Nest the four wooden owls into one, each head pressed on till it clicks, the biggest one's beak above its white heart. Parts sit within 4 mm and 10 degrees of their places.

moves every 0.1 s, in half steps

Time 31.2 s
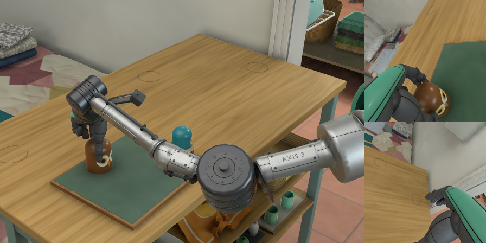C531 R578602587500600499456501590096t515488623i521606624m504606625r487607622l472604602e664591554 L455673508501600500519499402055t515487624i524417625m506417625r490460565l479461559e521637433

Lt504458488i499520497m500519495r500500497l501500497
L500504500t504460488i498520497r500500497
Lt504459487i498523496m499522494r500500497l501500497
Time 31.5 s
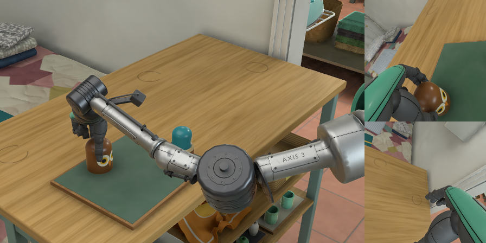C531 R578602587500600499456501590096t515488623i521606624m504606625r487607622l472604602e664591554 L455673508500600500519500402053t515485624i524417625m507417625r490460563l479461557e521637433

L504492499500496500500r500500497
L511472501500490500500r500500497l500500498
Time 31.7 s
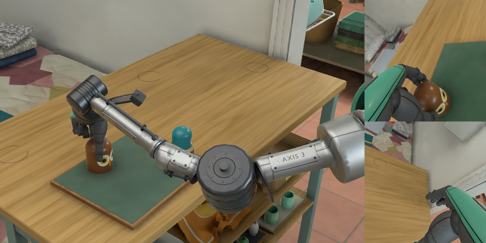C531 R578602587500600499456501590096t515488623i521606624m504606625r487607622l472604602e664591554 L455673508501600499520499402053t515485624i524417625m506417625r490460561l479461555e521637432

L525454502500480500500r500500497l500500498
L542446504498470501500
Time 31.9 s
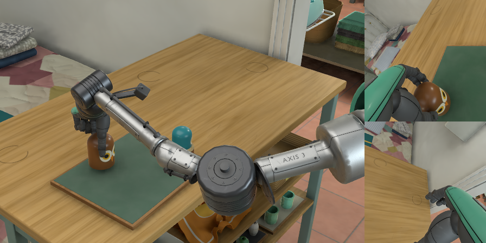C531 R578602587501600499456501590096t515488623i521606624m504606625r487607622l472604602e664591554 L457669508500600500526499403053t515485624i524417625m506418625r490460559l479461554e521635429

L554450505498462501500r500499498l500499498
L556456508500460500500
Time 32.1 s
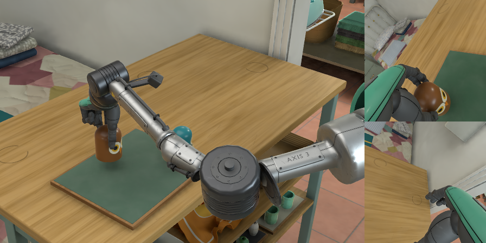C531 R578602587501600499456501590096t515488623i521606624m504606625r487607622l472604602e664591554 L462664508500600499538499407053t515485624i524417625m506418625r490460558l479460553e522630422

L555464509502460499500
L552472509502460499500m500521495r499499499l500499499
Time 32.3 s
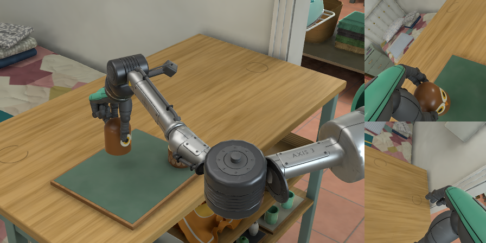C531 R578602587500600499456501590096t515488623i521606624m504606625r487607622l472604602e664591554 L468660509500600499550500413053t515485624i524417625m506418625r490459558l479460552e522625417

L549474506502460499500
L546474506500460500500
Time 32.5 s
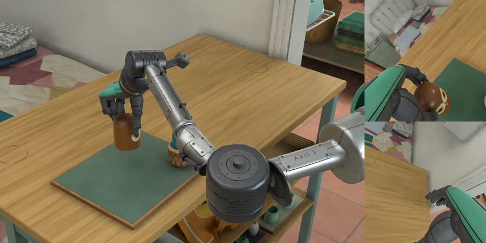C531 R578602587501600499456501590096t515488623i521606624m504606625r487607622l472604602e664591554 L473658510500600500562500421053t515485624i524417625m506417625r490459557l478459552e523627416

L546472506499460498500r500499499l500499499
L548472507499460498500
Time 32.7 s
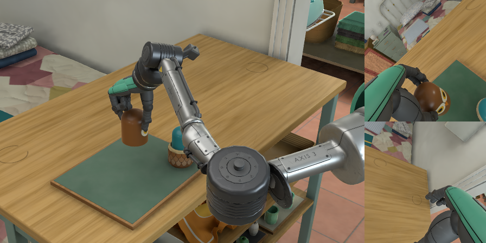C531 R578602587501600499456501590096t515488623i521606624m504606625r487607622l472604602e664591554 L478655511499600500572500431053t515485624i524417625m506417625r490459557l478458551e523626415

L549472509499460498500
L549472509499460498500
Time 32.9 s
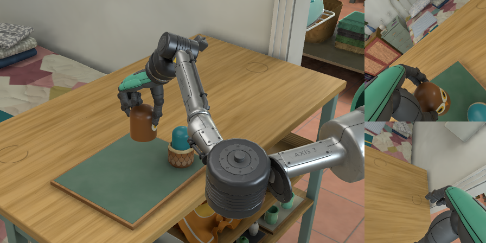C531 R578602587501600499456501590096t515488623i521606624m504606625r487607622l472604602e664591554 L483652512500600499581500441053t515485624i524417625m506417625r490458556l478458551e522622416

L550472507500460500500
L553472508500460500500
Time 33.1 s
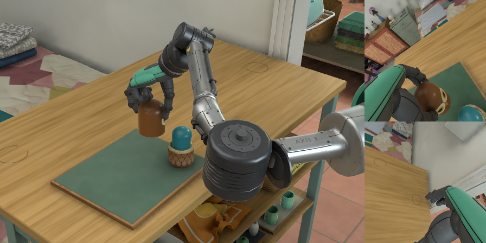C531 R578602587501600499456501590096t515488623i521606624m504606625r487607622l472604602e664591554 L487649512500600499588500453053t515485624i524417625m506417625r490458556l478458551e522613417

L557474509499460498500
L563478510500460497500
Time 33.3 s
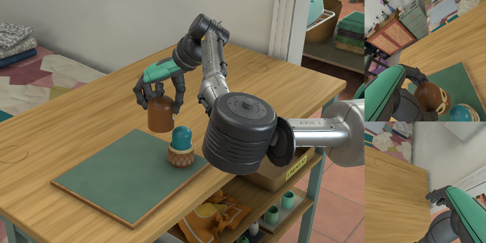C531 R578602587501600499456501590096t515488623i521606624m504606625r487607622l472604602e664591554 L493647513499600499594500466053t515485624i524417625m506417625r490458556l478458551e522602419

L559494511502462499500
L545516507502468499500
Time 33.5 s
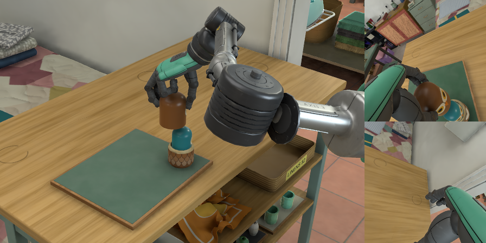C531 R578602587501600499456501590096t515488623i521606624m504606625r487607622l472604602e664591554 L499646514500600499598500479053t515485624i524417625m506417625r490458556l478458551e523593423

L525526505499480498500
L511516501499490498500
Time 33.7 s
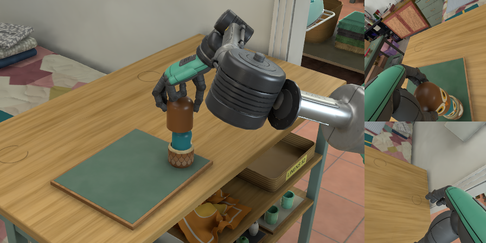C531 R578602587500600499456501590096t515488623i521606624m504606625r487607622l472604602e664591554 L502649514500600499599500487053t515485624i524417625m506417625r490458556l478458551e524590426

hold
hold
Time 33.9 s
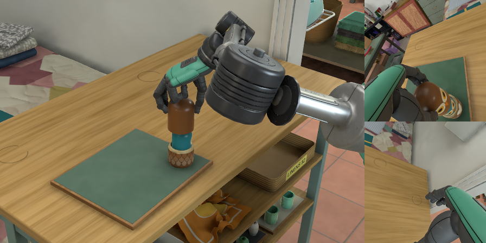C531 R578602587501600499456501590096t515488623i521606624m504606625r487607622l472604602e664591554 L503649514500600499599500489053t515485624i524417625m506417625r490458556l478458551e524589427

hold
L500500500
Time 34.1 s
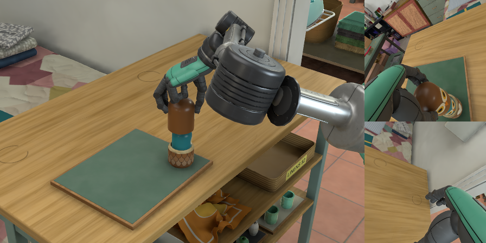C531 R578602587500600499456501590096t515488623i521606624m504606625r487607622l472604602e664591554 L503649514500600499599500489053t515485624i524417625m506417625r490458556l478458551e524589427

L500502500
L501514502503502500500
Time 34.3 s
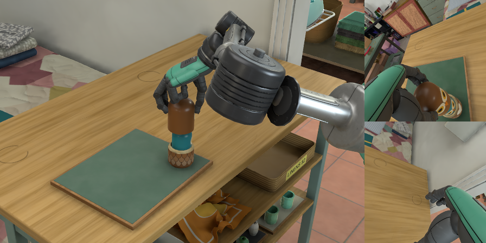C531 R578602587500600499456501590096t515488623i521606624m504606625r487607622l472604602e664591554 L503649514500600499599500489053t515485624i524417625m506417625r490458556l478458551e524589427

L503526500503504500500
L503538500
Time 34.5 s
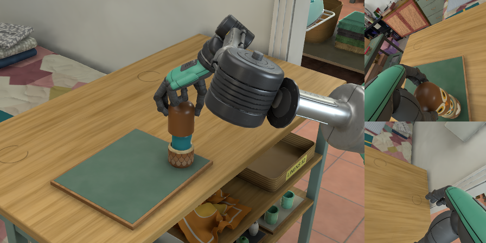C531 R578602587500600499456501590096t515488623i521606624m504606625r487607622l472604602e664591554 L503652514500600500599500488053t515485624i524417625m506417625r490458556l478458551e523591426

L503540500
L500540500
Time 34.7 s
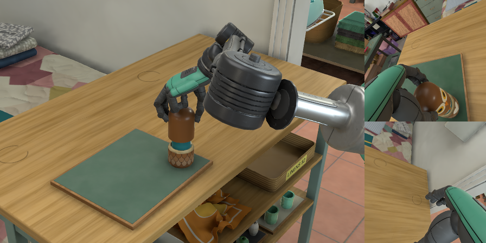C531 R578602587500600499456501590096t515488623i521606624m504606625r487607622l472604602e664591554 L503656514500600500599500487053t515485624i524417625m506417625r490458556l478458551e523592427

L500536500
L500532500
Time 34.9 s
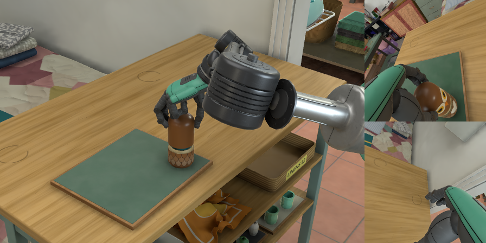C531 R578602587500600499456501590096t515488623i521606624m504606625r487607622l472604602e664591554 L503660515500600500599500487053t515485624i524417625m506417625r490458556l478458551e523592427

L502526499
L500524500
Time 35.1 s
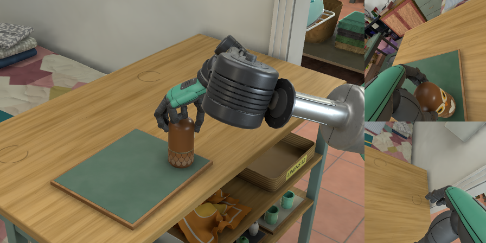C531 R578602587500600499456501590096t515488623i521606624m504606625r487607622l472604602e664591554 L503662515500600500599500487053t515485624i524417625m506418625r490458556l478458551e522592428

L500528500
L500532500
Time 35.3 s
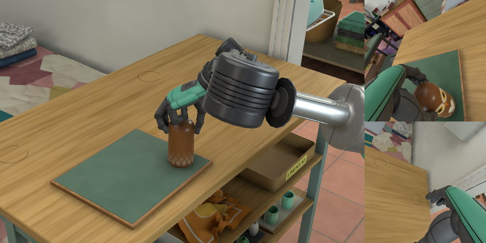C531 R579602587500600500456501590096t515488623i521606624m504606625r487607622l472604602e664591554 L503663515499600501599501487053t515485624i524417625m506418625r490458556l478458551e522592428

L499538498
L499538498
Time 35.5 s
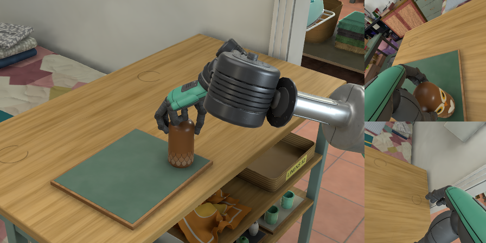C531 R579602587500600500456500590096t515488623i521606624m504606625r487607622l472604602e664591554 L503663515499600501599502487053t514485624i524418625m506418625r490458556l478458551e522592429

L499536498
L499520498
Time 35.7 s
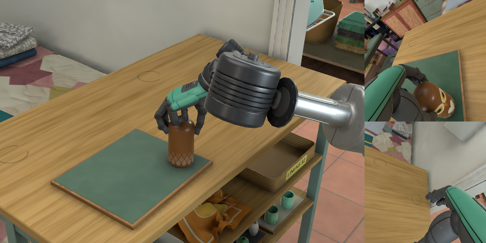C531 R579602587500600500456500590096t515488623i521606624m504606625r487607622l472604602e664591554 L503663515499600502599502487053t514485624i524418625m506418624r490458556l478458551e522593429

L499504498
L499494498
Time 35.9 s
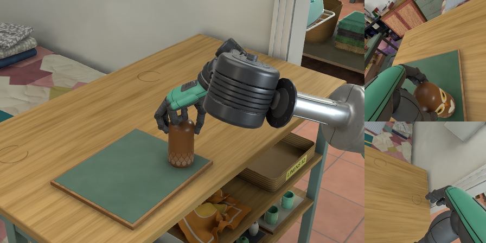C531 R578602587500600499456501590096t515488623i521606624m504606625r487607622l472604602e664591554 L503663515499600501599501487053t514486624i524418625m506418625r490458556l478458551e522593428

L500486500
L502484499
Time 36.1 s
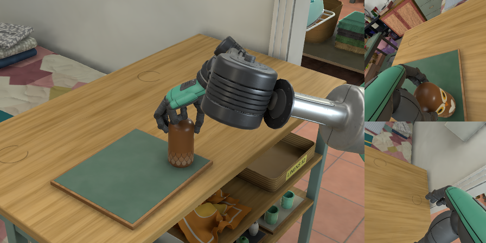C531 R578602588501600499456501590096t515488623i521606624m504606625r487607622l472604602e664591554 L503662515500600500599500487053t515486624i524418625m506418625r490458556l478458551e522593428

hold
hold
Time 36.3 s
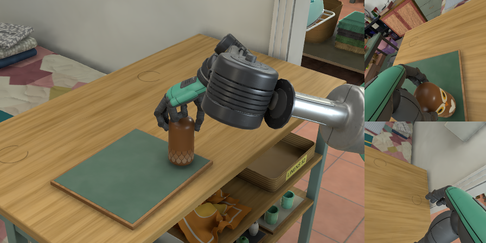C531 R578602587500600499456501590096t515488623i521606624m504606625r487607622l472604602e664591554 L503661515500600500599500487053t515486624i524418625m506418625r490458556l478458551e522592428

hold
hold
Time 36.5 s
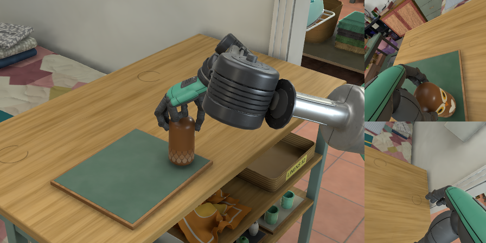C531 R578602587500600499456501590096t515488623i521606624m504606625r487607622l472604602e664591554 L503661514500600500599500487053t515486624i524418625m506418625r490458556l478458551e522592428

L501504502498500501500
L503508503497500503500t502468492i498516498m500516496r500499500
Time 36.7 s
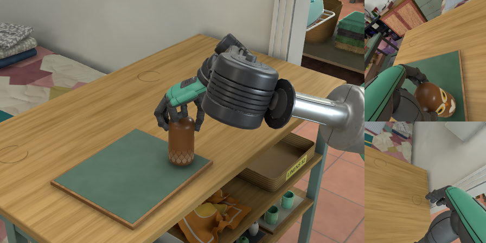C531 R578602587501600499456501590096t515488623i521606624m504606625r487607622l472604602e664591554 L503661515500600500599500487053t515486624i524418625m506418625r490458556l478458551e522592428

L503508503497500503500t501489499i499505500m500506499
Lt500501500i500499500m500499500r500501500
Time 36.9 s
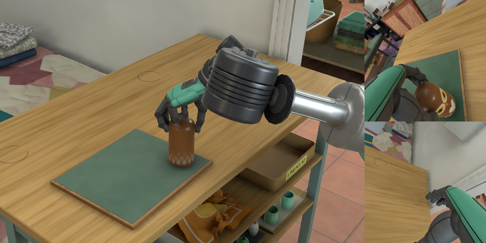C531 R578602587501600499456501590096t515488623i521606624m504606625r487607622l472604602e664591554 L503662515499600499599501487053t515486624i524418625m506418625r490458556l478458551e523591430

Lt500501500i500499500m500499500r500501500
L502500499t500501500i500498500m500498500
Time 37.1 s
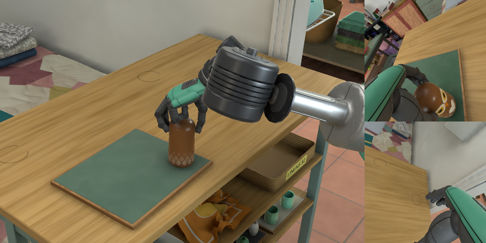C531 R578602587500600499456501590096t515488623i521606624m504606625r487607622l472604602e664591554 L503662515499600498599501487057t515488624i524416625m506417625r490458556l478458551e523591430

Lt500501500i500498500m500498500
Lt500505500i500495500m500495500r500500501l500501501
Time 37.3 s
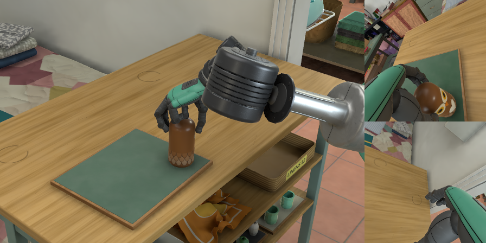C531 R578602587501600499456501590096t515488623i521606624m504606625r487607622l472604602e664591554 L503662515499600499599501487059t515489624i524415625m506415625r490458556l478458551e523591430

Lt500508500i500493500m500492500r500502503
Lt500506500m500494500r500501506l501502505
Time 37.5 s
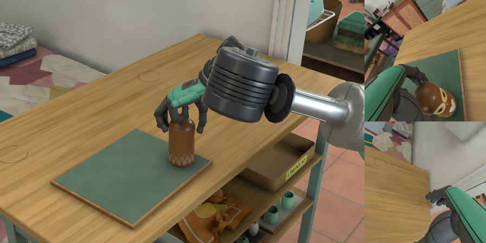C531 R578602587500600499456501590096t515488623i521606624m504606625r487607622l472604602e664591554 L503662515499600499599501487067t515493624i524411625m506411625r490459557l478459552e523591430

Li500499500m500498500r500501504l501501503
L500488500t500503500i500498500m500498500r500500503l501501506
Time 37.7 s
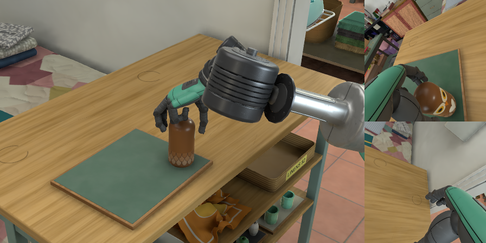C531 R578602587500600499456501590096t515488623i521606624m504606625r487607622l472604602e664591554 L503662515499600499599501487072t515496624i524409625m506408625r490460561l479460555e523591430

L500470500i500499500m500499500r500500502l500501504
L500442497500502500500r500500502l500501504
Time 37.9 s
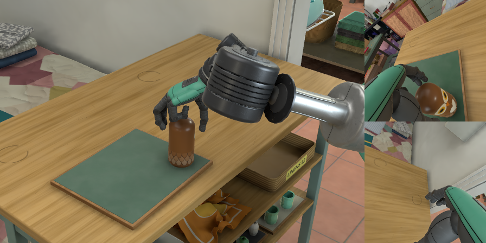C531 R578602587501600499456501590096t515488623i521606624m504606625r487607622l472604602e664591554 L503660515499600499599501487075t515498624i524408625m506408625r490460562l479461558e523591429

L502418493500510500500r500500502
L505412478500518500500r500500502
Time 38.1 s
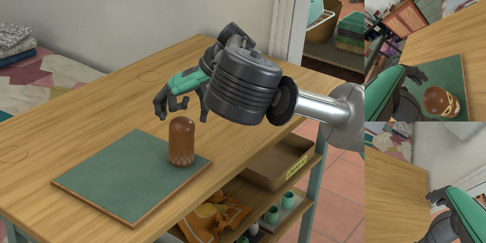C531 R578602587500600499456501590096t515488623i521606624m504606625r487607622l472604602e664591554 L503652515499600499599501485076t515498624i524408625m506407625r490460564l478461559e523591426

L507428458500526500500r500500502e495592431
L509452448500528500500r500500502
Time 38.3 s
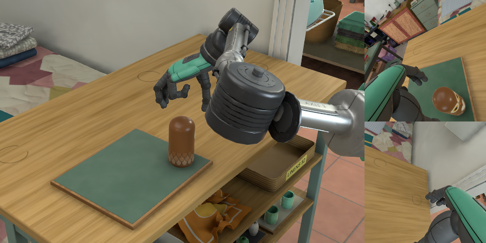C531 R578602587500600499456501590096t515488623i521606624m504606625r487607622l472604602e664591554 L504644511498600499597501477076t515498624i524408625m506407625r490460565l478461559e523598419

L513472453499526498500e490700479
L512486458499520498500e505672506
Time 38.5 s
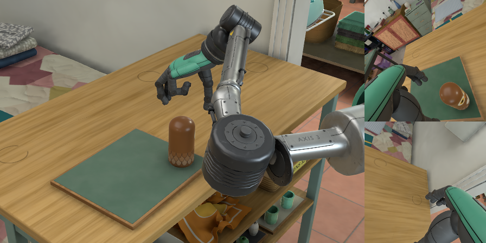C531 R578602587500600499456501590096t515488623i521606624m504606625r487607622l472604602e664591554 L505640506499600500594501467076t515498624i524408625m506407625r490460566l478461559e522618417

L509492458499516498500
L508488457499516498500
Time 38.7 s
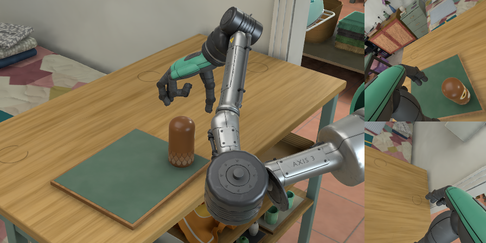C531 R578602587501600499456501590096t515488623i521606624m504606625r487607622l472604602e664590554 L506640503500600500592500461076t515498624i524408625m506407625r490460566l478461559e523632417

L510488453497514500500e520550486
L506490461498510501500e516526484
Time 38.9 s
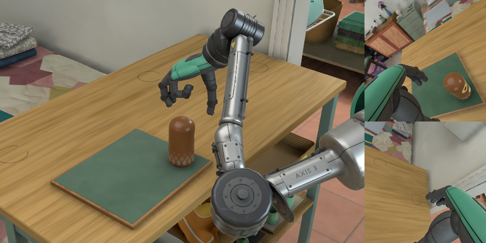C531 R578602587500600499456501590096t515488623i521606624m504606625r487607622l472604602e664591554 L507638498500600500590500456076t515498624i524408625m506408625r490460566l478461559e526638417

L503496479e508508488
hold
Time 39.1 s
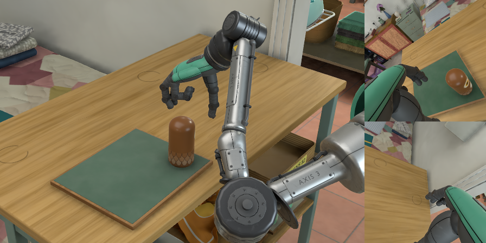C531 R578602587500600499456501590096t515488623i521606624m504606625r487607622l472604602e664591554 L508638495499600500589500454076t515498624i524408625m506407625r490460566l478461559e527640415

hold
hold
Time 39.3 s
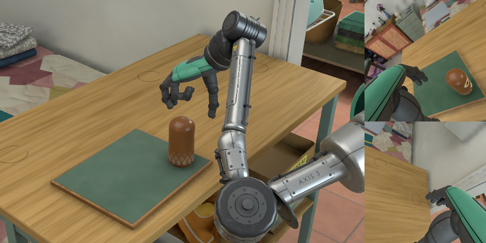C531 R578602587500600499456501590096t515488623i521606624m504606625r487607622l472604602e664591554 L508638495499600499589500454076t515498624i524408625m506407625r490460566l478461559e527639415

hold
hold
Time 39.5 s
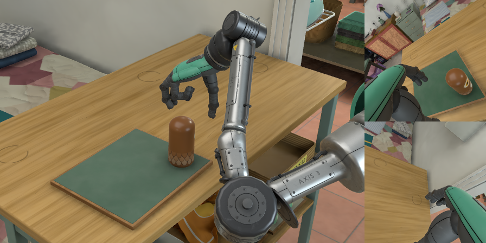C531 R578602587500600499456501590096t515488623i521606624m504606625r487607622l472604602e664591554 L508638495499600499589500454076t515498624i524408625m506407625r490460566l478461559e527639415

hold
hold
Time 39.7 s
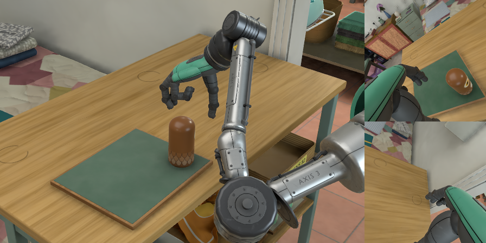C531 R578602587500600499456501590096t515488623i521606624m504606625r487607622l472604602e664591554 L508638495499600499589500454076t515498624i524408625m506407625r490460566l478461559e527639415

hold
hold
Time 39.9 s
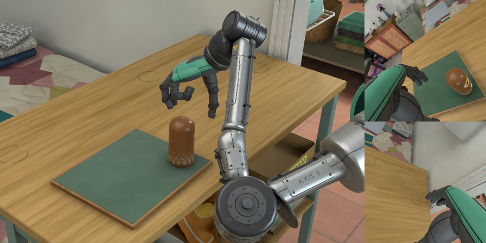C531 R578602587500600499456501590096t515488623i521606624m504606625r487607622l472604602e664591554 L508638495499600499589500454076t515498624i524408625m506407625r490460566l478461559e527639415

hold
hold
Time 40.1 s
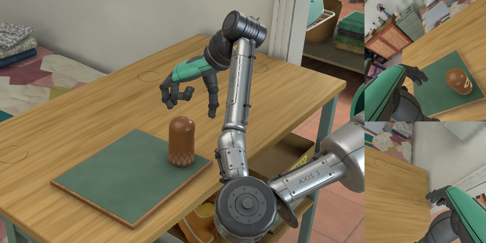C531 R578602587500600499456501590096t515488623i521606624m504606625r487607622l472604602e664591554 L508638495499600499589500454076t515498624i524408625m506407625r490460566l478461559e527639415

done
